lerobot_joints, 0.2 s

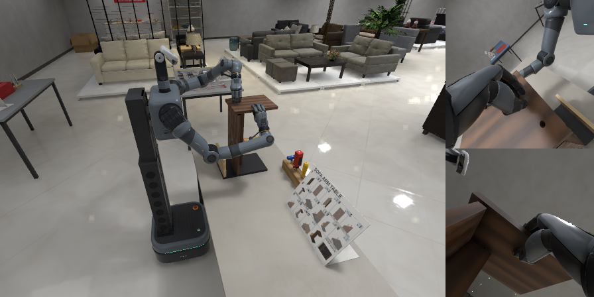R joints 32 5 11 72 142 -86 -79, 569 -43 1218, -8 97 23, -5 -24 97, 11, tips 17 34 123, 25 62 125, 6 61 125, -14 61 120. L joints 64 57 -30 114 117 -82 -26, 465 39 1246, -2 -11 -99, 15 98 -12, 10, tips 17 -34 123, 25 -60 125, 6 -60 125, -14 -60 120. Torso joints 740. Base. Camera 111 -1286 1799, 17 81 -56, 98 -21 -1
{"right_j1.pos": 32.5, "right_j2.pos": 5.3, "right_j3.pos": 10.9, "right_j4.pos": 72.5, "right_j5.pos": 142.5, "right_j6.pos": -86.1, "right_j7.pos": -78.6, "right_grip.pos": 12, "right_thumb_x.pos": 16.7, "right_thumb_y.pos": 33.6, "right_thumb_z.pos": 122.8, "right_index_x.pos": 24.8, "right_index_y.pos": 61.6, "right_index_z.pos": 125.0, "right_middle_x.pos": 5.6, "right_middle_y.pos": 60.8, "right_middle_z.pos": 125.0, "right_ring_x.pos": -13.8, "right_ring_y.pos": 60.7, "right_ring_z.pos": 120.4, "left_j1.pos": 64.0, "left_j2.pos": 57.2, "left_j3.pos": -29.9, "left_j4.pos": 114.5, "left_j5.pos": 116.9, "left_j6.pos": -81.7, "left_j7.pos": -26.2, "left_grip.pos": 10, "left_thumb_x.pos": 17.4, "left_thumb_y.pos": -33.7, "left_thumb_z.pos": 123.2, "left_index_x.pos": 24.7, "left_index_y.pos": -60.1, "left_index_z.pos": 124.6, "left_middle_x.pos": 5.6, "left_middle_y.pos": -59.8, "left_middle_z.pos": 124.6, "left_ring_x.pos": -13.8, "left_ring_y.pos": -60.3, "left_ring_z.pos": 120.5, "t1.pos": 739.7, "forward.pos": 0.0, "left.pos": 0.0, "turn_left.pos": 0.0}

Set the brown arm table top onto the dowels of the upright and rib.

{"right_j1.pos": 32.5, "right_j2.pos": 4.9, "right_j3.pos": 11.1, "right_j4.pos": 72.2, "right_j5.pos": 142.9, "right_j6.pos": -86.3, "right_j7.pos": -78.8, "right_grip.pos": 0, "right_thumb_x.pos": 22.4, "right_thumb_y.pos": 74.8, "right_thumb_z.pos": 100.7, "right_index_x.pos": 21.8, "right_index_y.pos": 29.9, "right_index_z.pos": 107.2, "right_middle_x.pos": 5.6, "right_middle_y.pos": 43.0, "right_middle_z.pos": 115.0, "right_ring_x.pos": -12.8, "right_ring_y.pos": 53.7, "right_ring_z.pos": 117.6, "left_j1.pos": 63.2, "left_j2.pos": 57.1, "left_j3.pos": -30.4, "left_j4.pos": 114.8, "left_j5.pos": 116.3, "left_j6.pos": -81.1, "left_j7.pos": -26.7, "left_grip.pos": 11, "left_thumb_x.pos": 16.5, "left_thumb_y.pos": -33.5, "left_thumb_z.pos": 124.2, "left_index_x.pos": 24.3, "left_index_y.pos": -60.8, "left_index_z.pos": 124.9, "left_middle_x.pos": 5.6, "left_middle_y.pos": -60.0, "left_middle_z.pos": 124.7, "left_ring_x.pos": -14.1, "left_ring_y.pos": -60.2, "left_ring_z.pos": 120.5, "t1.pos": 739.4, "forward.pos": 0.0, "left.pos": 0.0, "turn_left.pos": 0.0}
